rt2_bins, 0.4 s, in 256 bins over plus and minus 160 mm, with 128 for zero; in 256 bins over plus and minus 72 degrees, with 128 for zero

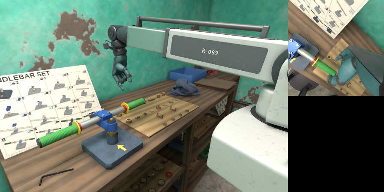R 611 157 203, -69 -17 -70, 68 17 -71, 33, tips 15 12 122, 15 83 123, 6 36 87, -8 32 78, -18 32 70. Base. Camera -58 510 433, 77 -53 -36, -56 -83 2

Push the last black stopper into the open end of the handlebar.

0 136 130 148 128 128 128 118 128 121 128 128 134 127 128 128 128 128 128 128 128 128 128 128 128 128
